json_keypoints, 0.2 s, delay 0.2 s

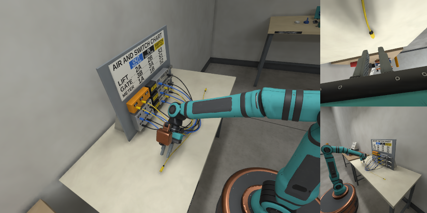R 614 38 75, 15 74 -65, -98 20 0, 22. Camera 409 413 756, 34 -68 -65, -93 -34 -13
{"arm": {"points": [596.5, -51.5, 153.4, 634.5, 33.6, 75.0, 593.8, 41.7, 75.0]}}

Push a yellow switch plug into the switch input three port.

{"arm": {"points": [599.1, -44.2, 145.8, 636.2, 41.1, 67.1, 595.5, 49.0, 67.4]}}
